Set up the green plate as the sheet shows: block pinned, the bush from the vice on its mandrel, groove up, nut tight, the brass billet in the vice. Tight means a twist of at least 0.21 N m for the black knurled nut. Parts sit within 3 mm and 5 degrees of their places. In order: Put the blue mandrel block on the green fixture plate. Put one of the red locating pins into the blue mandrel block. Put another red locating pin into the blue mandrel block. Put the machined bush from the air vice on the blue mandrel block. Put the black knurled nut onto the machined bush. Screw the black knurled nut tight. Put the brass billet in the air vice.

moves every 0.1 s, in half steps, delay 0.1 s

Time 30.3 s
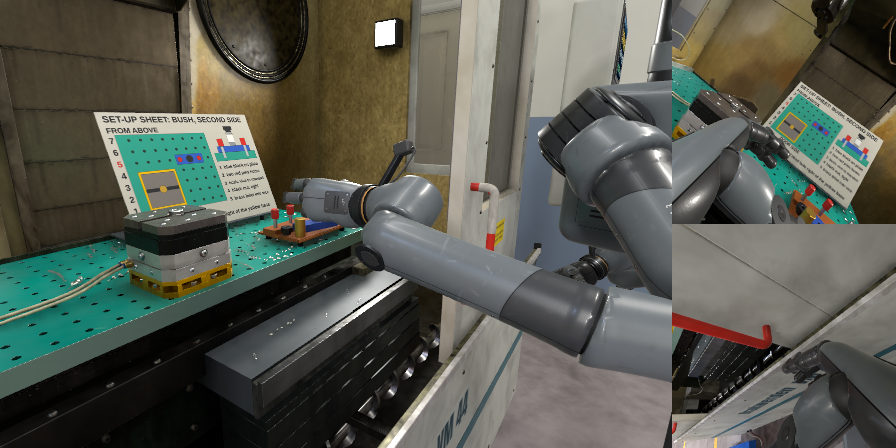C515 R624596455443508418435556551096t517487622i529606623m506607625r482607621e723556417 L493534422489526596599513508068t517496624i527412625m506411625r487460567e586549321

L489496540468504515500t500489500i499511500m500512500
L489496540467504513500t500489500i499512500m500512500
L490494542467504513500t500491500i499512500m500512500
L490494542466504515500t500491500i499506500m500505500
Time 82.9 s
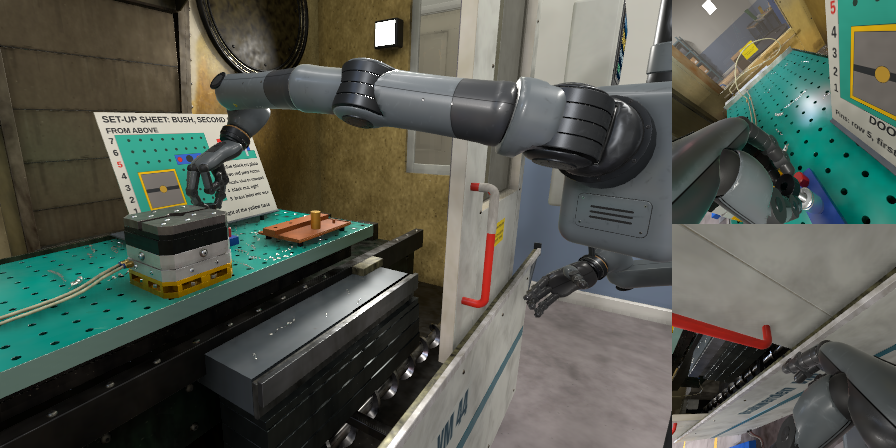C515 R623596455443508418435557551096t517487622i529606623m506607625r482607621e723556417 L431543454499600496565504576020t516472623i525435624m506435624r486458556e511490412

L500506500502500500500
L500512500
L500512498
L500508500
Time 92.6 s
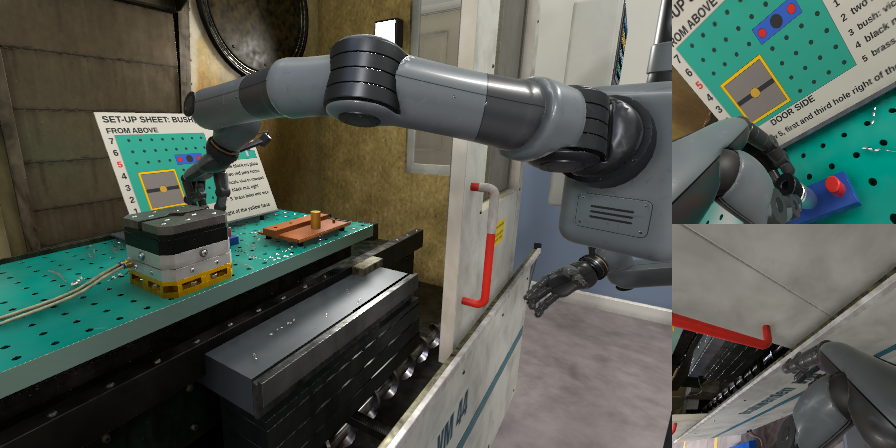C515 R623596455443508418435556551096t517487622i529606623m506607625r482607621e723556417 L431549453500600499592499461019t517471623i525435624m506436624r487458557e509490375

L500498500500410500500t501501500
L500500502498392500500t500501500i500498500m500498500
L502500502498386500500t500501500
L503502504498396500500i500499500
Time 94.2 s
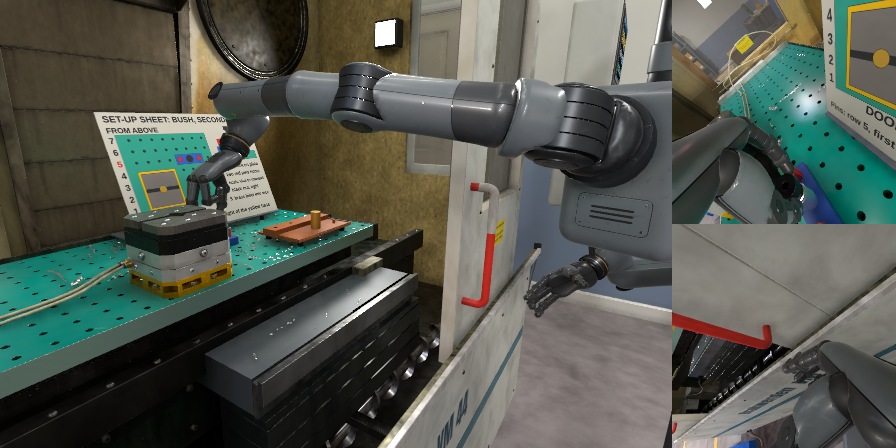C515 R623596455444508418435556551096t517487622i529606623m506607625r482607621e722556417 L431548453500600498565501576023t517474623i525434624m506435624r487460566e511492410

L502498500500528500500i499507498m500506498r500500497
L502498500500554500500t501486497i499509498m500507498r500500497
L500498498502584500500i499509497
L500498498502606500500r500500497
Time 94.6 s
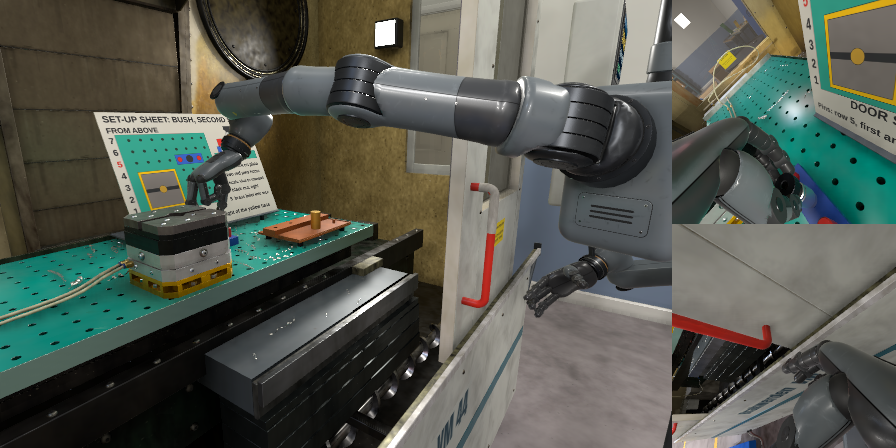C515 R624596455444508418435557551096t517487622i529606623m506607625r482607621e722556417 L431549453500600498580501560019t517471623i525435625m506436624r487460561e509490401

L500498498500614500500t501489497i499507498m500505498
L498498498500608500500t501490497i500505498r500499498
L498500498502588500500t501491498i500505499m500504499
L500500498502562500500t501491498m500503499r500499499
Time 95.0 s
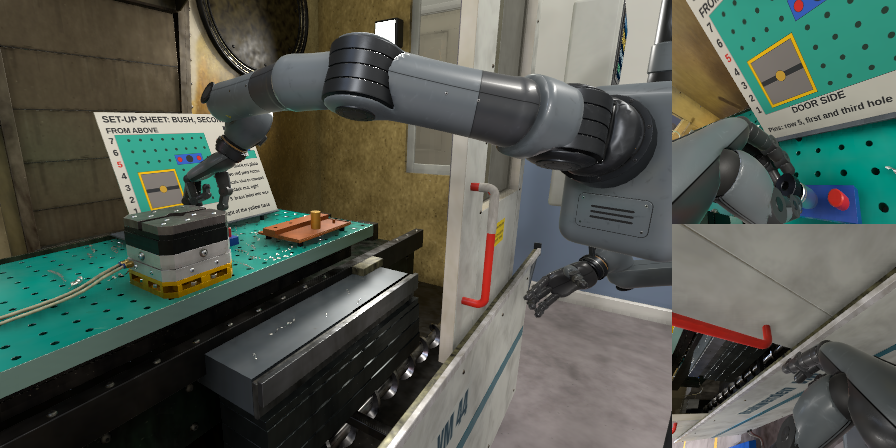C515 R624596455444508418435556551096t517487622i529606623m506607625r482607621e722556417 L431549453500600497599499484020t517472623i525435624m506436624r487459558e508488379

L498500500502530500500t501489497i500506498m500504498r500499499
L498500500r500499499
Lt500490498i500506499r500499499
Lt500488497i499507499
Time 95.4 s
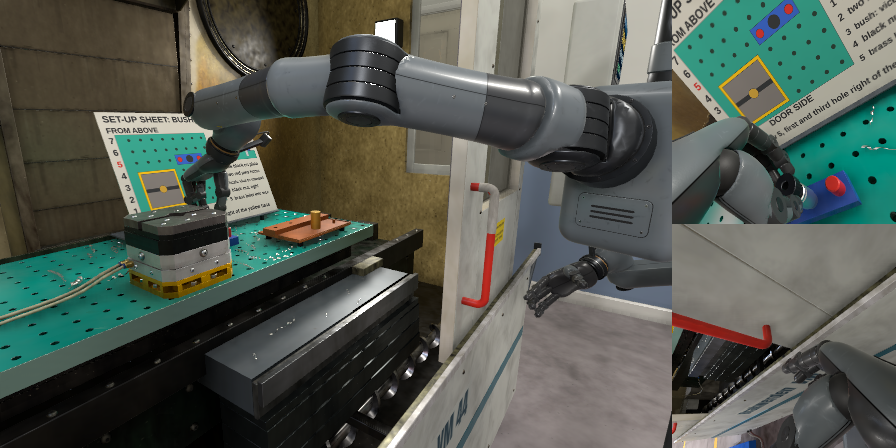C515 R624596455444508418435556551096t517487622i529606623m506607625r482607621e722556417 L431549453500600498590499457020t517472623i525435624m506436624r487458557e508490375

L498498500500494500500t500492498i500504499m500503499
L498498500500480500500t500499500i500501499m500501500
L498498500500458500500t500501500i500499499m500499500
L500498500500428500500t501501500i500498500m500498500e498484543
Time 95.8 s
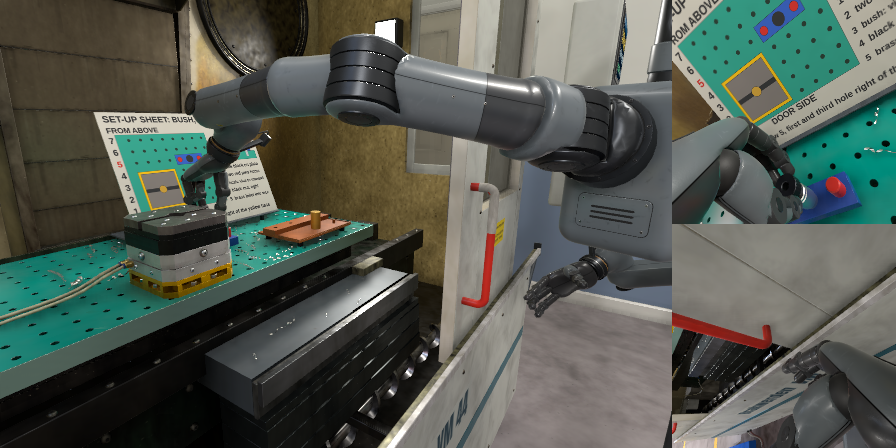C515 R624596455443508418435556551096t517487622i529606623m506607625r482607621e722556417 L431549453500600498593499463021t517473624i525435624m506436624r486457556e508489376

L502500502500402500500t501501500i500498500m500497500
L503500504498390500500m500498500
L503502504498388500500i500499500
L500502502496400501500
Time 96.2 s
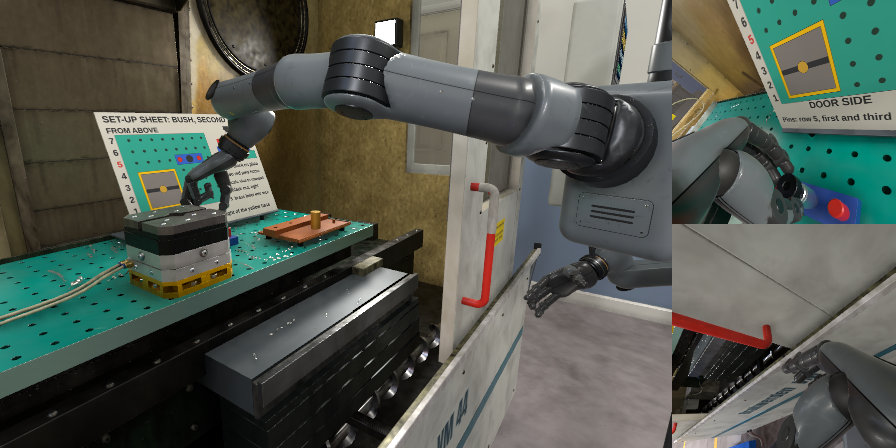C515 R624596455443508418435556551096t517487622i529606623m506607625r482607621e722556417 L431549453501600499596500528025t517475624i525433624m506433624r486457556e508488389

L498502500496420501500r500501501
L500502500498456500500m500499500r500502504
L504502499500486500500r500501505
L502500498i500499500m500499500r500501505
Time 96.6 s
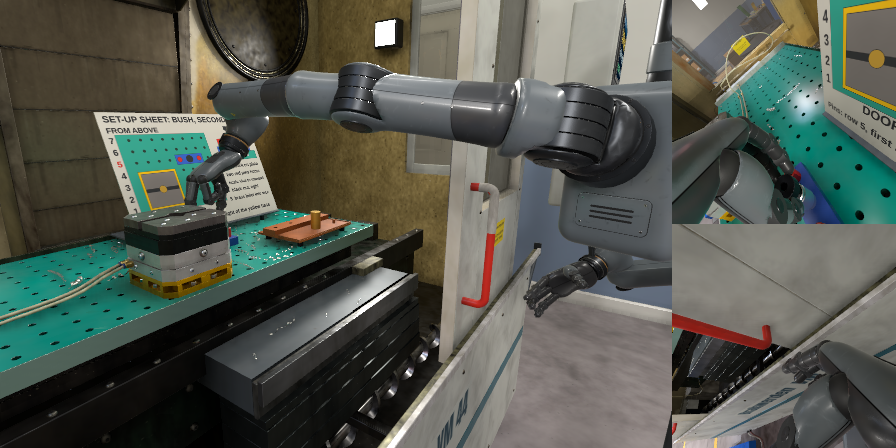C515 R623596455443508418435557551096t517487622i529606623m506607625r482607621e722556417 L430548453500600498566501575026t517475624i525432624m506433624r487458557e510492410

Lm500499500r500501505
L500500502498500500500t499500500r500501504
hold
hold
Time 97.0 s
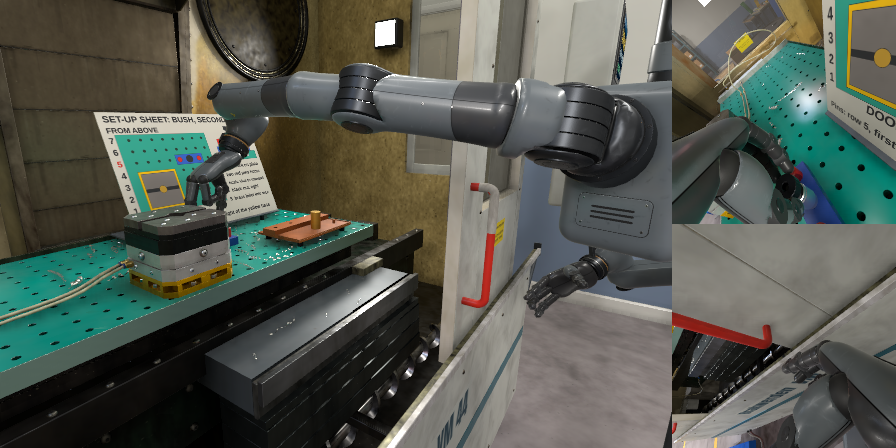C515 R623596455443508418435556551096t517487622i529606623m506607625r482607621e722556417 L431549453500600498564501577027t517475624i525431624m506431624r487460564e511493411

Lt500496500i500502500m500503500r500500502
Li500504500m500504500
L500500500500502500500
L500500500500508500500t500496499i500499500m500500499
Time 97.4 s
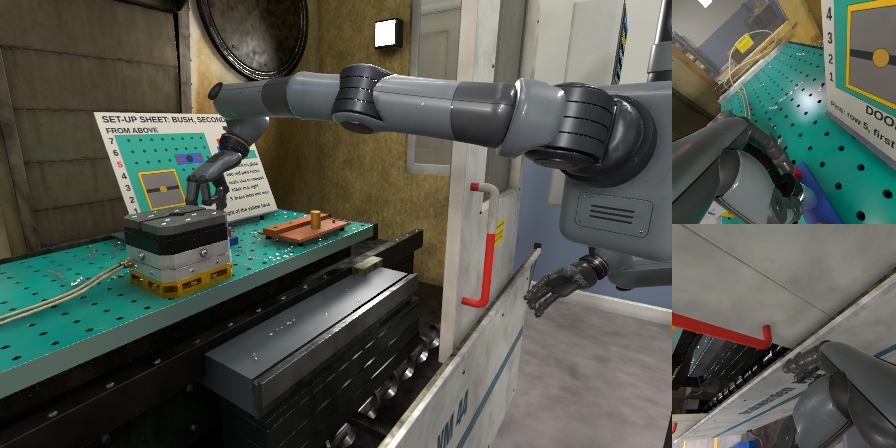C515 R624596455444508418435556551096t517487622i529606623m506607625r482607621e722556417 L431548453500600498564502577023t517473624i525433624m506434624r487460567e511493411

L502498500500524500500t501490497i500502499m500502499r500500498
L502498500500544500500t501485496i500506499m500505498r500500497
L500498498502574500500i499507498m500506498r500500497
L498496498502602500500t501487496i499508498m500507498r500500497
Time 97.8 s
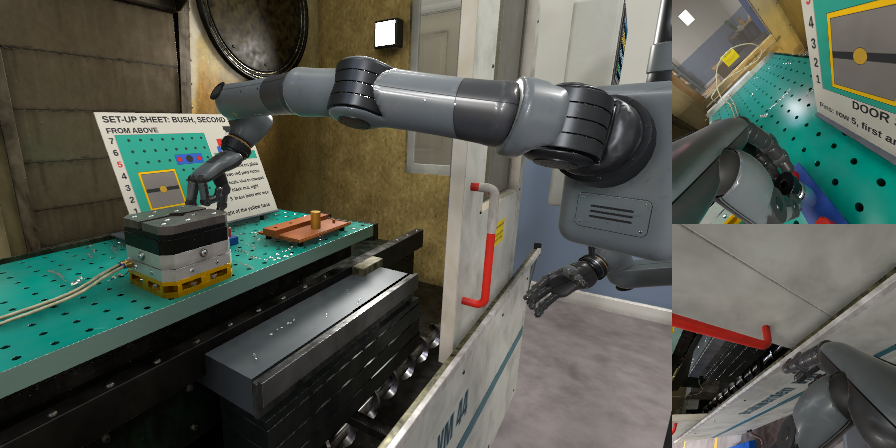C515 R623596455443508418435557551096t517487622i529606623m506607625r482607621e722556417 L431549454500600497577502564020t517470623i525433624m506434624r487460565e509490403

L499498496500614500500t501487496m500508498r500500497
L499498496500612500500m500507498r500500497
L498498498502594500500r500500497
L498498498502570500500
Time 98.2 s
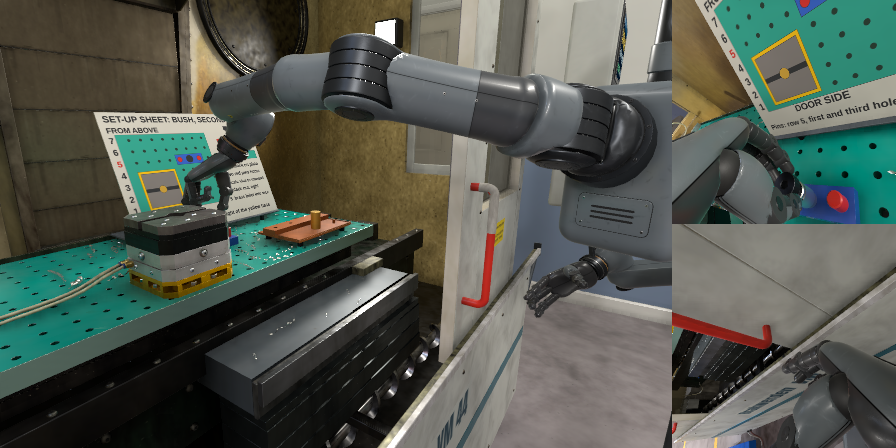C515 R624596455444508418435556551096t517487622i529606623m506607625r482607621e722556417 L431549453500600497600500499019t517470623i525434624m506435624r487460562e508488380

L498498498502538500500t500486496r500499497
L498498500502514500500
hold
Lr500499499
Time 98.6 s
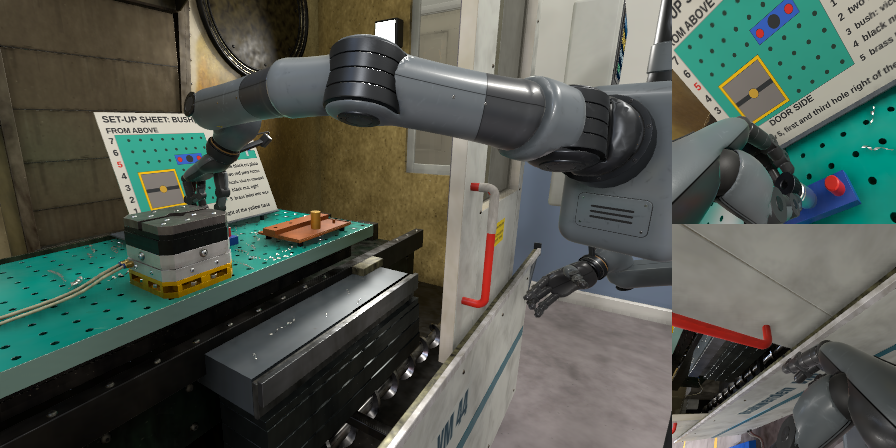C515 R623596455444508418435556551096t517487622i529606623m506607625r482607621e722556417 L431549453500600498591499457019t517470623i525434624m506435624r487459558e508490375

L500498498500496500500t500490497i500505499m500505498
L500498498500484500500t500496499i500502499m500502499
L498498500500466500500t500501500i500499500m500499500r500501501e500486518
L500498500500436500500t500501500m500499500
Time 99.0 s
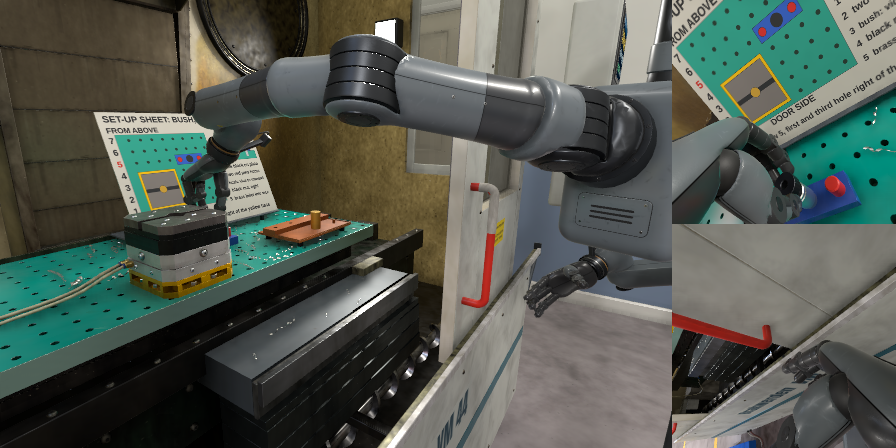C515 R623596455443508418435557551096t517487622i529606623m506607625r482607621e722556417 L431549453500600498592499462020t517471623i525434624m506435624r487458557e508489375

L500498500500408500500t500501500i500498500m500498500
L500500502500392500500i500498500m500498500
L503502506498388500500t501500500
L501504504496396501500i500501500
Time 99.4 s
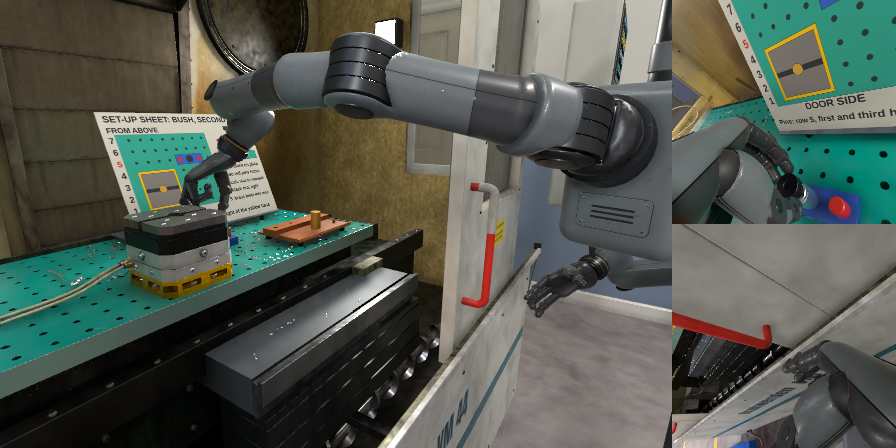C515 R624596455443508418435556551096t517487622i529606623m506607625r482607621e722556417 L431548453500600499597500523025t516474624i525432624m506433624r487459558e508487387

L498502502498412500500
L500502500498444500500
hold
Lr500500502
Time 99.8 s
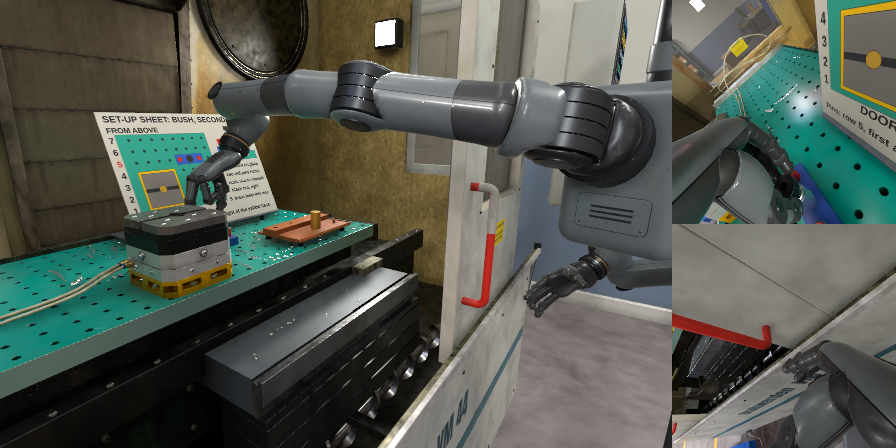C515 R623596455443508418435557551096t517487622i529606623m506607625r482607621e722556417 L430548454500600499565501576025t517474624i525432624m506432624r487459558e510492410

L502500500t500501500i500499500r500500504
L502500502500500500500
hold
L500500500t499496500i500503500m500504500r500500505
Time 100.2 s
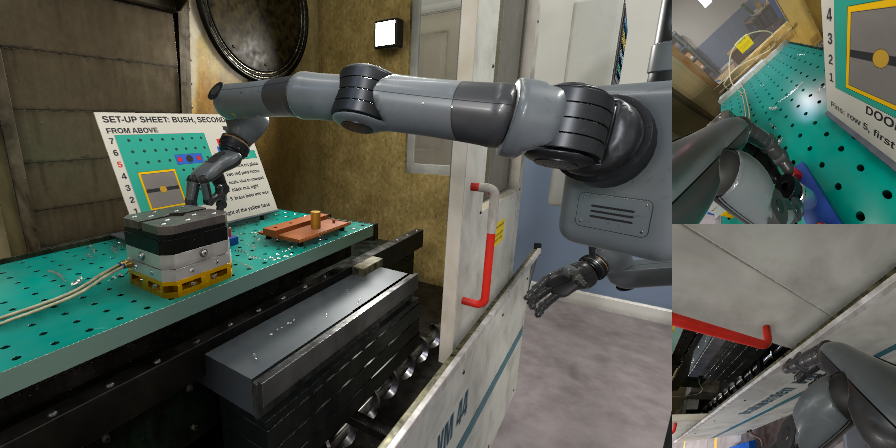C515 R624596455443508418435556551096t517487622i529606623m506607625r482607621e722556417 L431548453500600498564502577026t517475624i525432624m506432624r487459561e511493411

hold
L500500498500502500500t500499500i500501500m500501500r500500504
L500500500500504500500t501495499m500501499r500500501
L500500500500510500500t501489497i500503499m500503498r500500497
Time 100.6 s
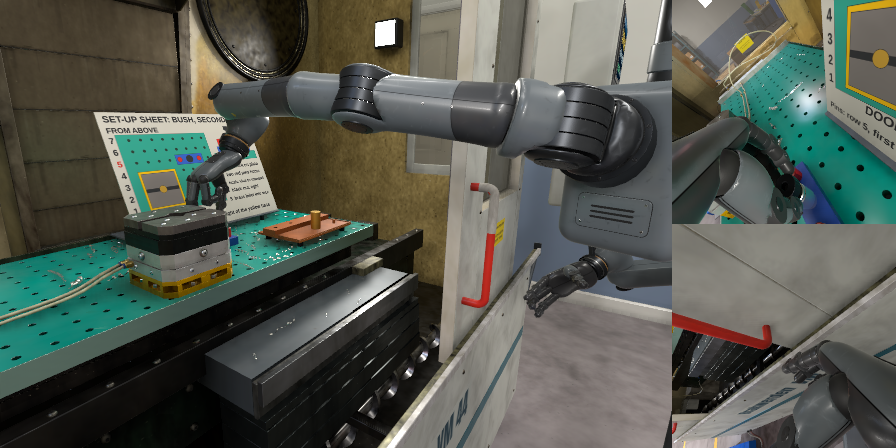C515 R624596455444508418435556551096t517487622i529606623m506607625r482607621e722556417 L431548453500600498564502577023t517474624i525434624m506434625r487459566e511492410

L502500500500528500500t501484496i500506499m500506498
L502498498500552500500t501486496m500506498r500500497
L499498496502584500500t501486496i499507498m500508498r500500497
L497498496502606498500
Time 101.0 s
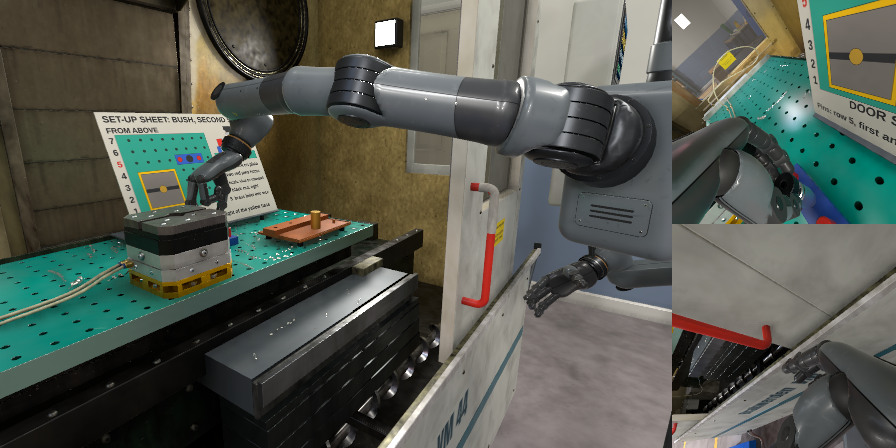C515 R624596455443508418435557551096t517487622i529606623m506607625r482607621e722556417 L431549454500600498580502560020t518471623i525434624m506434624r487459563e509490401

L499498496500616498500r500500497
L498498498500608500500t500486496r500500497
L498498498502588502500
L498498498502562502500t499486496r500499498
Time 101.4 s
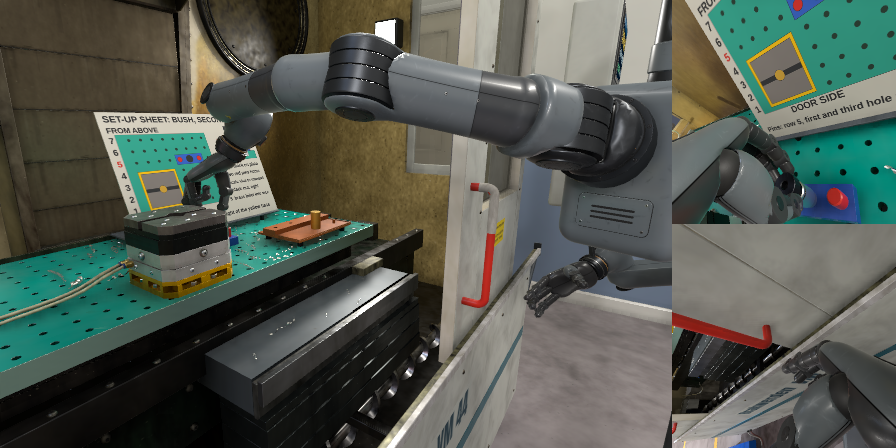C515 R624596455444508418435556551096t517487622i529606623m506607625r482607621e722556417 L431549453500600497599499484019t518471623i525434624m506435624r487459559e508488380

L498498498502530500500
L498498498502508500500
Lr500499499
hold
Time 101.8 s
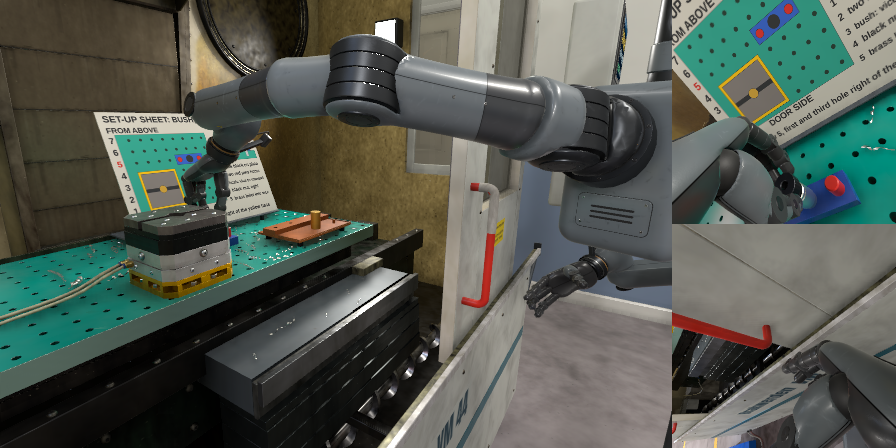C515 R623596455444508418435556551096t517487622i529606623m506607625r482607621e722556417 L431549453500600498590499457020t518471623i525434624m506435624r487458558e508490375

L498500498500494500500t500491498i500504499m500504499
L498498498500480500500t500499500i500501500m500501500r500501501
L498498500500458498500t500501500i500499500m500499500e501486522
L500500500500428498500t500501500i500498500m500498500
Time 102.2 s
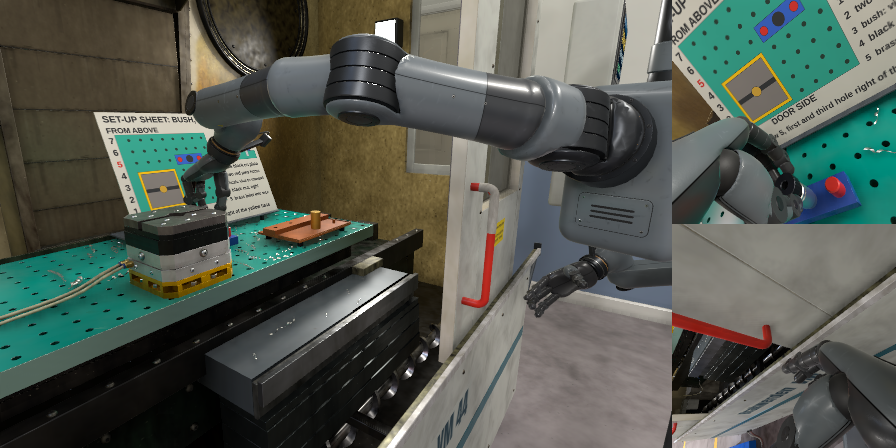C515 R624596455443508418435556551096t517487622i529606623m506607625r482607621e722556417 L431549453500600498593499463021t518472624i525434624m506435625r487458557e508489376

L500500502500404500500t500501500i500498500m500498500
L501500504498390502500i500498500m500498500
L503500504498388500500i500499500
L501502504498400500500t501499499i500501500
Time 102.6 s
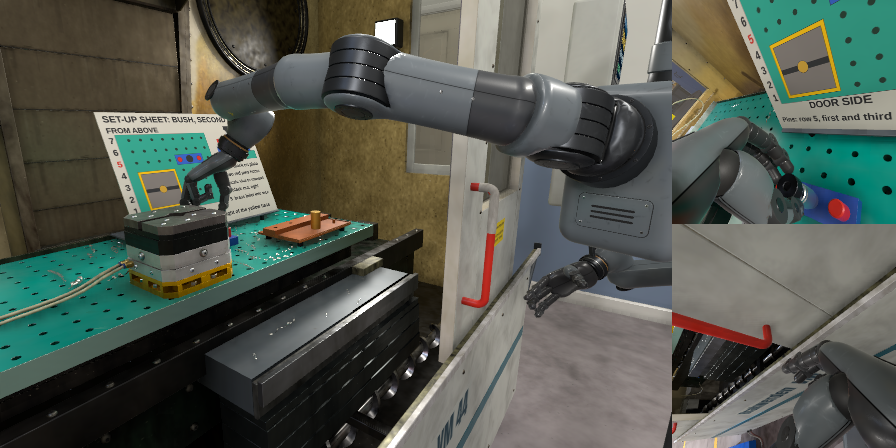C515 R624596455444508418435556551096t517487622i529606623m506607625r482607621e722556417 L431549453501600499596500529026t517475624i525432624m506433625r487459558e508488389

L498504502498420500500
L502504502498456500500
L504502499498486500500t500499500
Lt499500500m500499500r500500501
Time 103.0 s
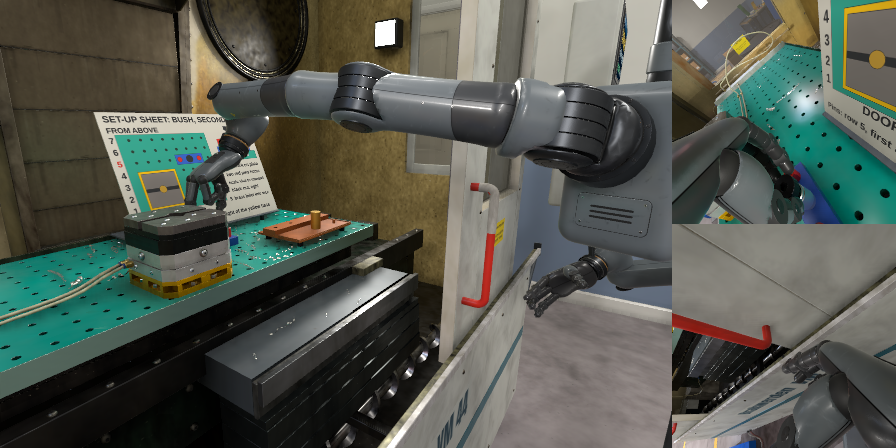C515 R623596455443508418435557551096t517487622i529606623m506607625r482607621e723556417 L431549454500600499565501576025t518474623i525432624m506432625r487459558e510492410

Lt499501500r500500503
Li500502500m500504500r500501509
Lt499498500i500499500m500502500r500501507
L500500500500502498500t500492499i500502500m500503499r500500503
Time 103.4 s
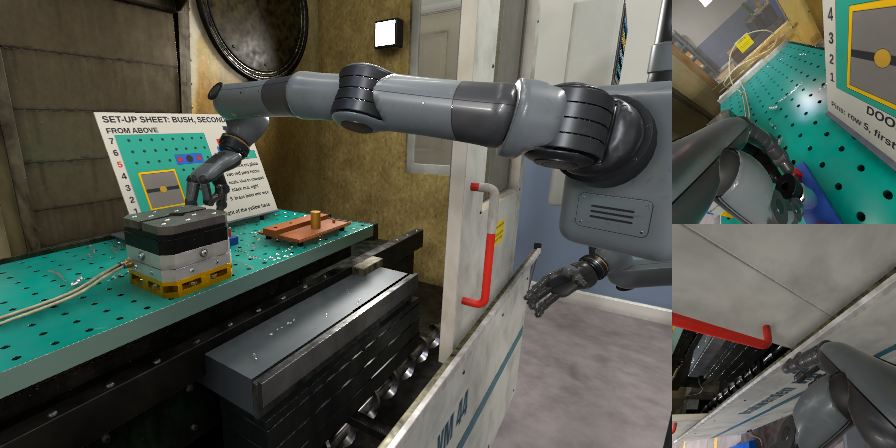C515 R624596455443508418435556551096t517487622i529606623m506607625r482607621e722556417 L431549453500600498564501577026t517475623i525433624m506432625r487459562e510492410

Lt501487497i500505499m500505498r500500497
L500498498500508500500t501485496i499507498m500506497
L502498498500524500500r500500497
L502498498500546500500m500506498r500500497
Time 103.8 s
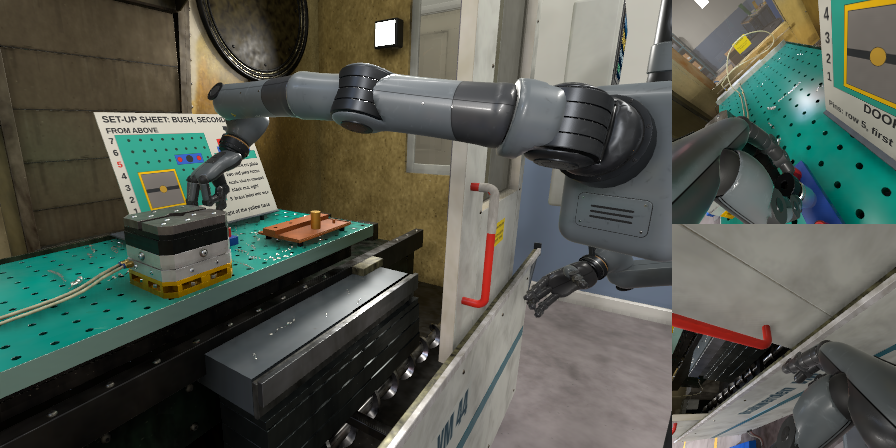C515 R624596455443508418435557551096t517487622i529606623m506607625r482607621e722556417 L431549453500600498567501575020t517471623i525434624m506435624r487460563e510492409

L500496498500578500500
L500496498502604500500r500500497
L499496496502614500500
L497496496502612500500
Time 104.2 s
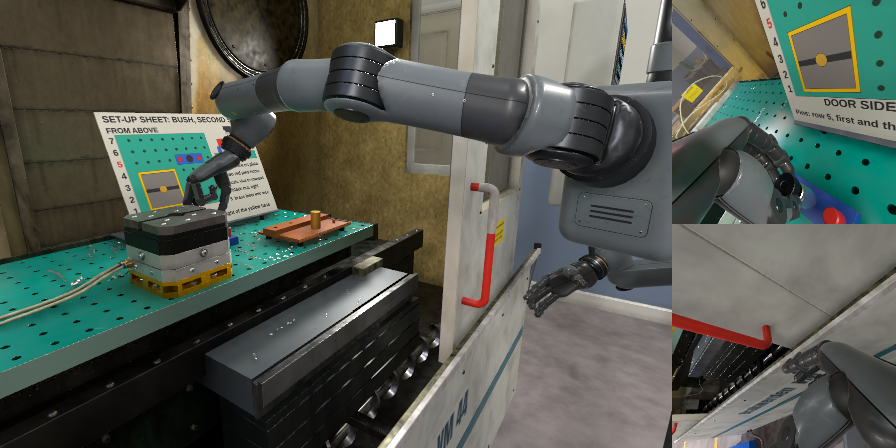C515 R624596455444508418435557551096t517487622i529606623m506607625r482607621e722556417 L431549453500600497592501540020t517471623i525434624m506435624r487460560e508488390

L498498498502594500500r500499498
L500498498502568502500
L498498498502536502500
Lr500498499
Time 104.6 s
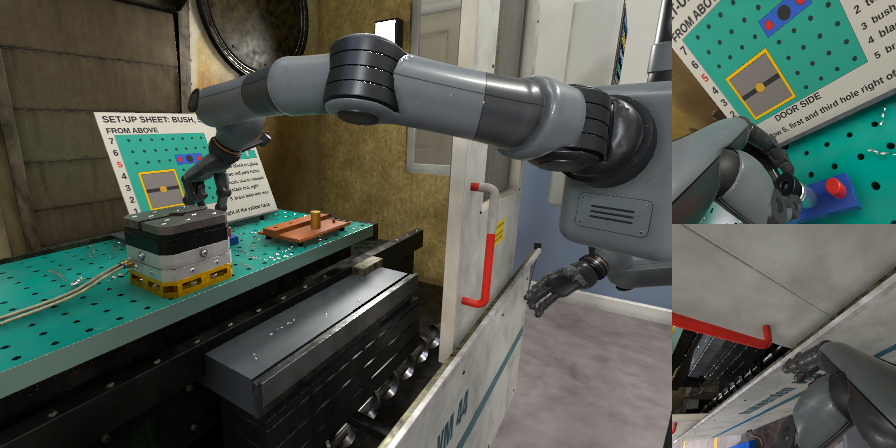C515 R623596455444508418435556551096t517487622i529606623m506607625r482607621e723556417 L431549453500600498592499462020t517471623i525434624m506435624r487459557e508489375

hold
hold
L498498500500484500500t501490498i500505499m500504499
L498498498500464498500t500497500i500501500m500501500e499488520
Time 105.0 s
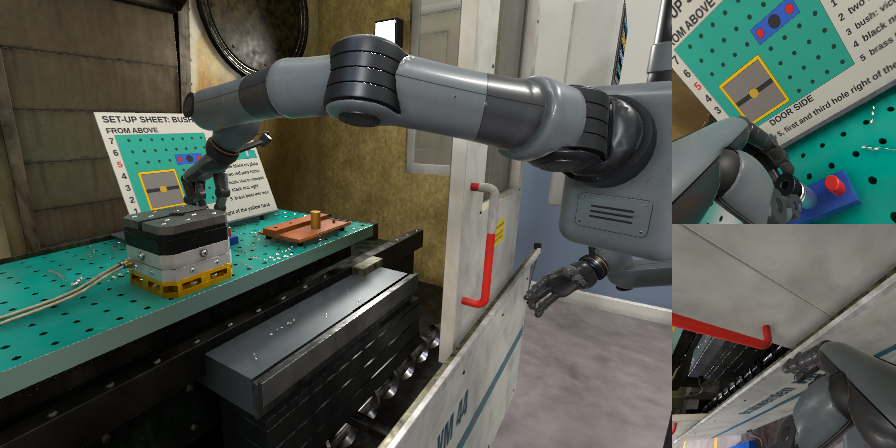C515 R624596455443508418435557551096t517487622i529606623m506607625r482607621e722556417 L431549453500600498590499457020t517471623i525434624m506435624r486457556e509490375

L500498500500436498500t500501500i500499500m500499500r500501500
L500498502500410500500t500501500i500498500m500499500
L500500502498392502500m500498500
L503502504496386501500
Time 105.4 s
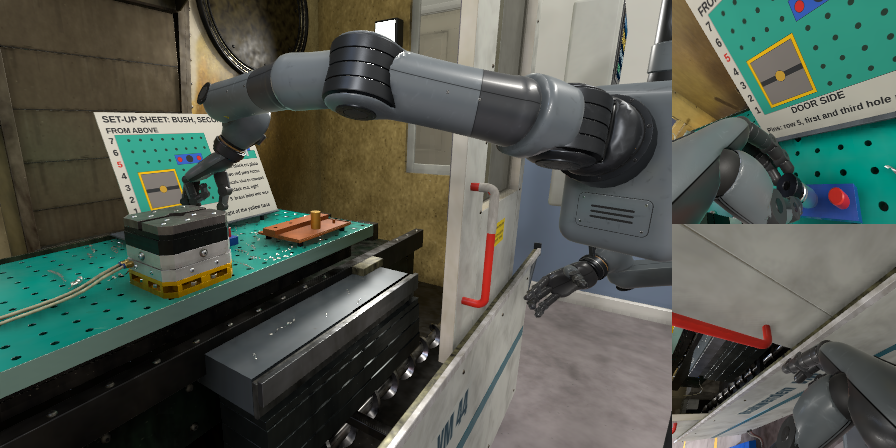C515 R624596455443508418435556551096t517487622i529606623m506607625r482607621e722556417 L431549453501600499600499501024t516474623i525433624m506434624r486458556e508487382

L501502506498396500500
L499502504498412500500t501499499i500501500
L500502500498444500500
Li500501500
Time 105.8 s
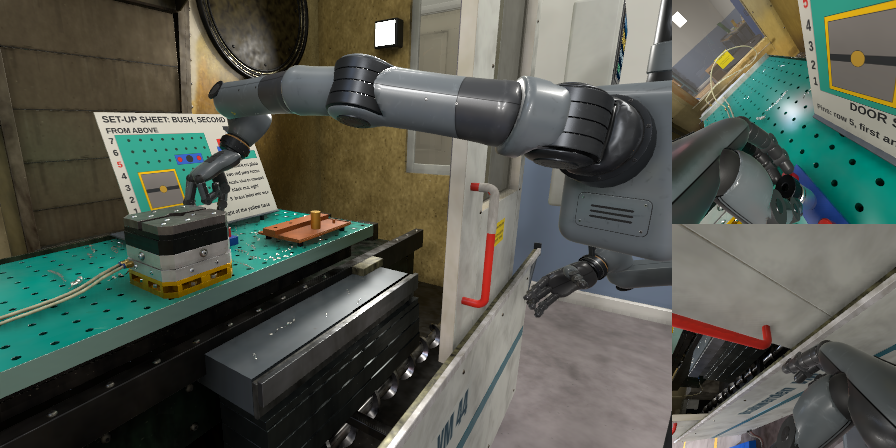C515 R624596455443508418435557551096t517487622i529606623m506607625r482607621e722556417 L430548453500600499576500565025t516474623i525432624m506433624r486458556e509491406

hold
hold
Lt500502501m500501500r500502508
L500502500498502500500t500501500i500499500m500500501r500502510
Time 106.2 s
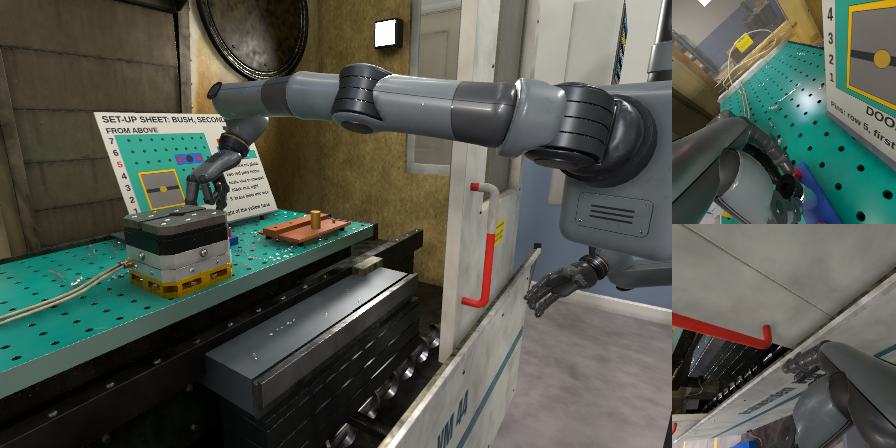C515 R624596455443508418435556551096t517487622i529606623m506607625r482607621e722556417 L431548453500600499564501577024t517474623i525433624m506433624r486458556e510493410

Lt500495500i500501500m500502500r500501507
L502500500500506500500t501489498i500505499m500505498r500499500
L502498500500522500500t501485497i499507499m500507497r500500497
L502498498500544500500t501488497r500500497
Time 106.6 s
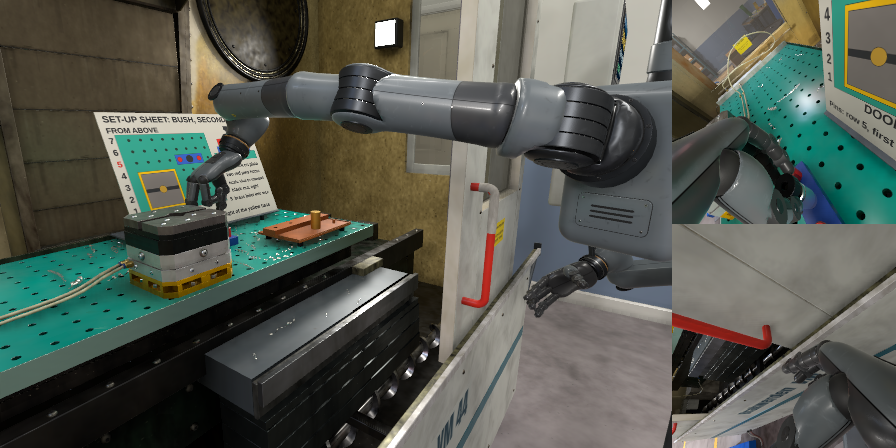C515 R624596455443508418435557551096t517487622i529606623m506607625r482607621e722556417 L431549453500600498566502575021t517472623i525434624m506435624r487459565e510492409

L500498498500576500500t501487496i499507498m500507498r500500497
L499496496502602498500i499508498r500500497
L499496496502614498500
L498496498502614500500r500499497e505494406
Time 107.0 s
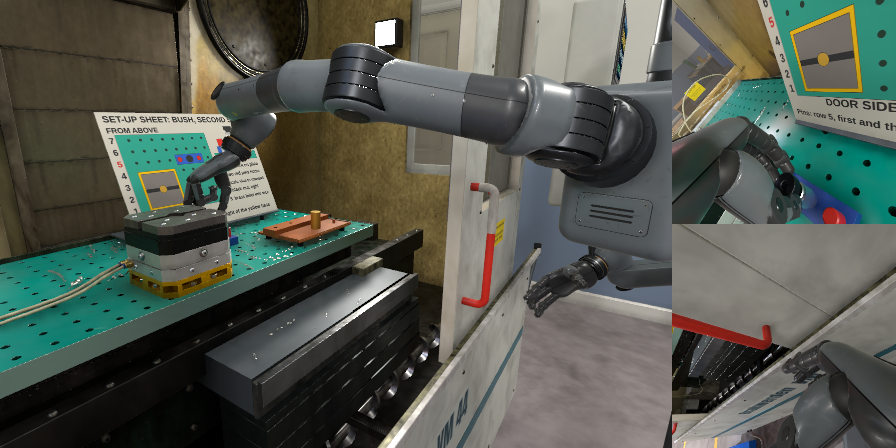C515 R624596455444508418435556551096t517487622i529606623m506607625r482607621e722556417 L431549453500600497595501531019t518471623i525435624m506436624r487459560e508488391

L498498498502594500500
L500498498502570500500
L500498498502540502500t500486496r500499499
hold
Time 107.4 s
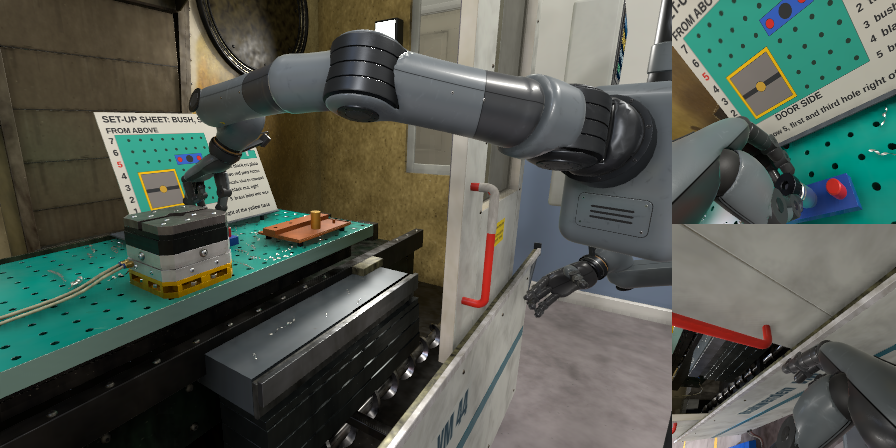C515 R623596455444508418435556551096t517487622i529606623m506607625r482607621e722556417 L431549453500600497595499468019t518472623i525435624m506436624r487458558e509488376

hold
hold
L498498500500484498500t500493498i500504499m500503499
L498496500500464498500t501500500i500501500m500501500
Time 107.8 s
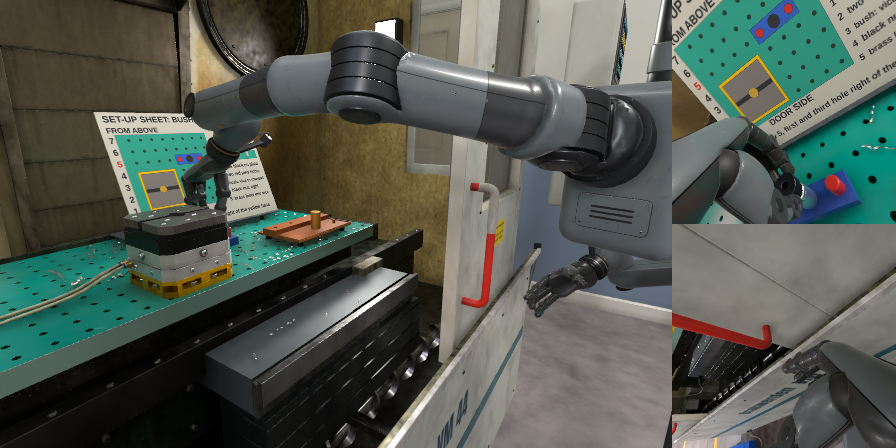C515 R624596455443508418435557551096t517487622i529606623m506607625r482607621e723556417 L431549453499600498590500457019t518472623i525435624m506436624r486458557e509489375

L498498500500436500500t500501500i500499500m500499500
L500498500500408500500t500501500i500498500m500498500
L502498500498392500500i500498500
L503500504498388500500
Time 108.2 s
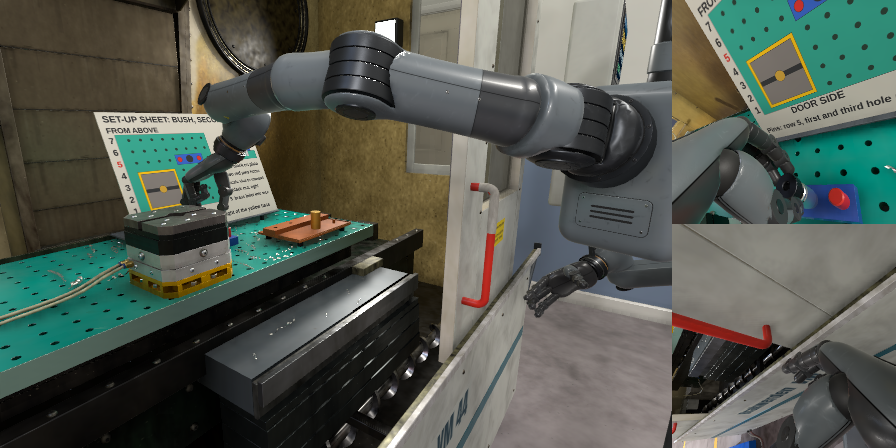C515 R624596455443508418435556551096t517487622i529606623m506607625r482607621e722556417 L431549453501600499600499502024t517475623i525433624m506435624r486458557e508487382

L501502504496396503500
L498504502496412501500t501499500
L500502500498446500500
L502502500498478500500
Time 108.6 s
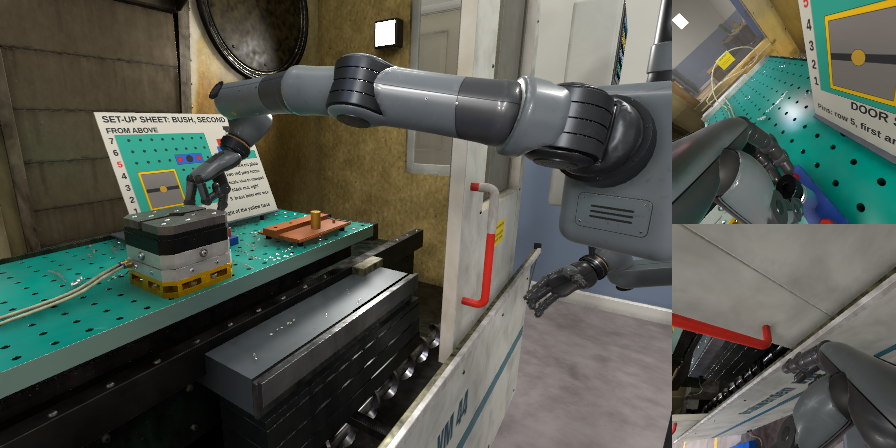C515 R624596455443508418435557551096t517487622i529606623m506607625r482607621e722556417 L430548453500600498571501570025t517475623i525432625m506434624r486458557e509491406

hold
hold
L500500500500502500500t499501500i500501500m500501500r500502508
Lt499499500r500502510
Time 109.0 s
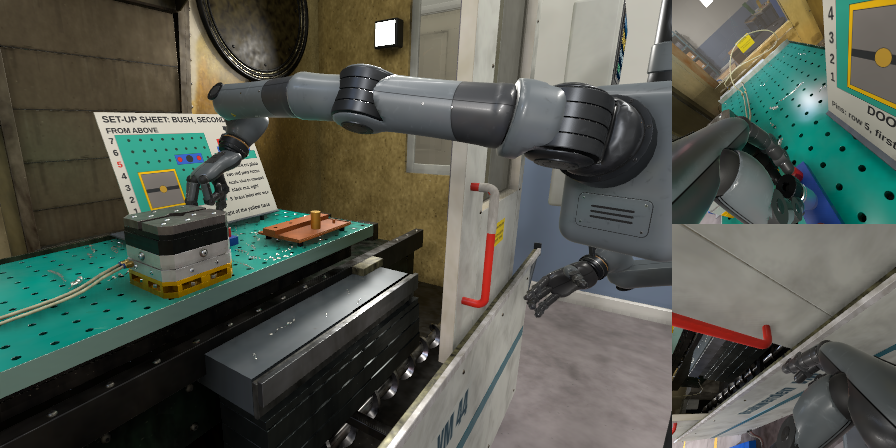C515 R624596455443508418435556551096t517487622i529606623m506607625r482607621e722556417 L431549453500600498564502577025t518475623i525432625m506434624r486458557e511493411

L502500500500504500500t499494499i500503499m500503499r500501506
L502500500500508500500t500488497i500505498m500505498r500499499
L502500500500522500500t501485496i500506498m500506497r500500497
L502498500500544500500m500505498r500500497
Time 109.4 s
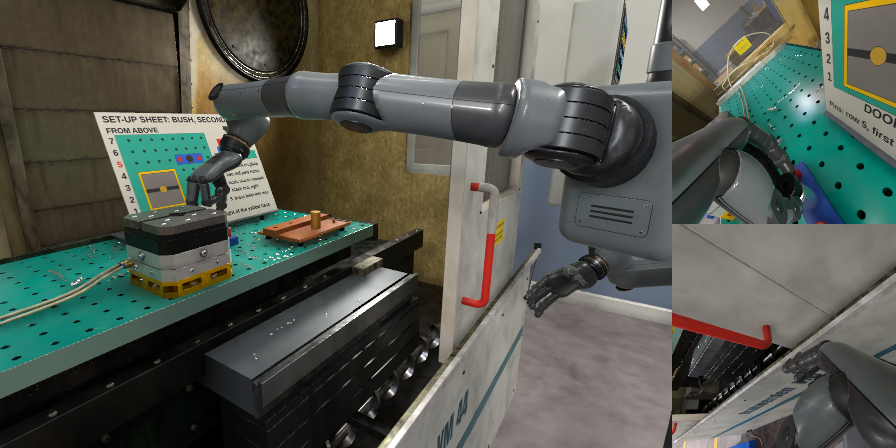C515 R623596455443508418435557551096t517487622i529606623m506607625r482607621e722556417 L431549453500600498566502575021t517473623i525434624m506436624r487459565e510492409

L500496498502576498500i500506499m500506498r500500497
L500496498502602498500
L499496496502612500500r500500497
L499496496502612500500e505492406
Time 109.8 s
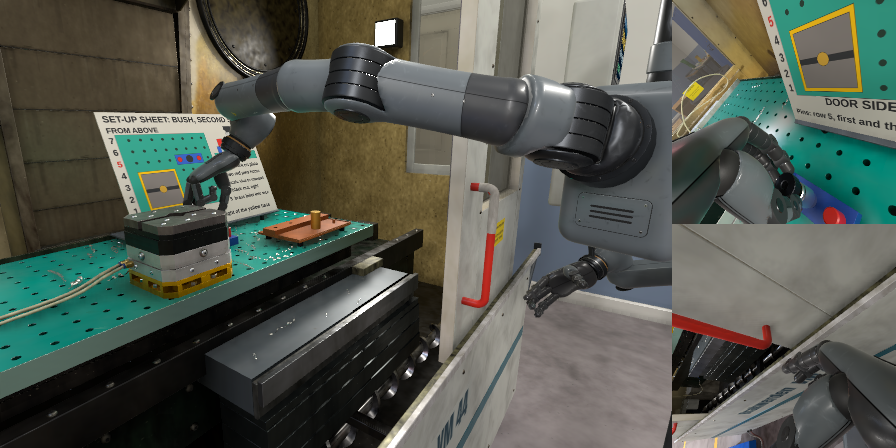C515 R623596455444508418435557550096t517487622i529606623m506607625r482607621e722556417 L431549453501600497595500531019t518471623i525435624m506436624r487459561e508488390

L500498498502594500500r500499497
L500498500502570500500
L498498498502540500500
hold
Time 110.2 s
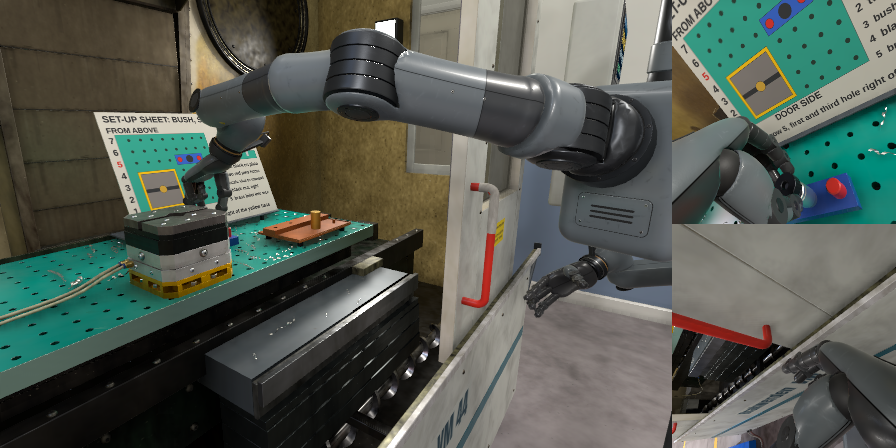C515 R623596455444508418435556551096t517487622i529606623m506607625r482607621e722556417 L431550453500600497593499463019t518471623i525434624m506436624r487458557e509488376

hold
hold
hold
hold
hold
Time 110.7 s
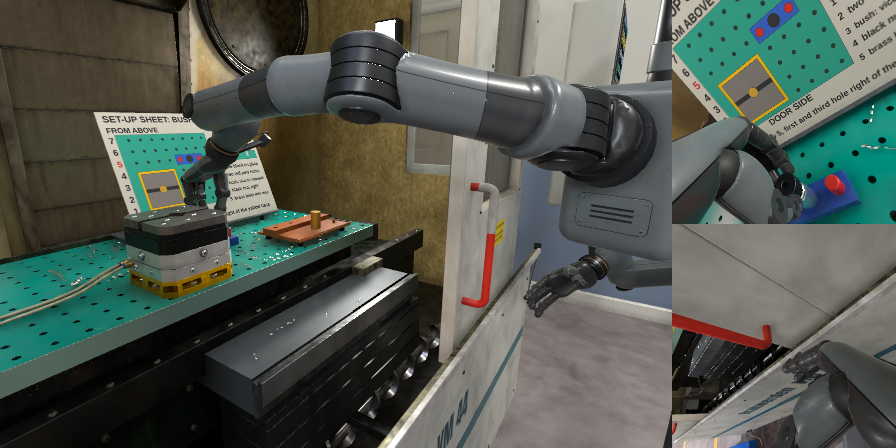C515 R623596455443508418435557551096t517487622i529606623m506607625r482607621e722556417 L431550453500600498590499457019t518471623i525434624m506436624r487458557e509489375

hold
L500496498500484500500t500494498i500503499m500503499
L498496498500464500500t501500500i500501500m500501500
L500496500500436500500t500501500i500499500m500499500
L502498502498410500500t500501500i500498500m500498500
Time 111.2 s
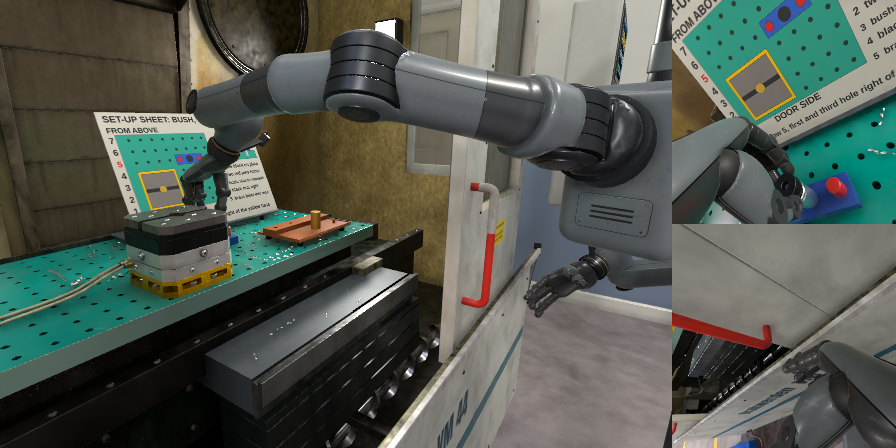C515 R623596455443508418435556551096t517487622i529606623m506607625r482607621e722556417 L431549453500600498595499469021t518473623i525434624m506436624r487458557e509488376

L502500502498392500500
L503500504498386500500
L501502504496396501500
L498502502496412501500
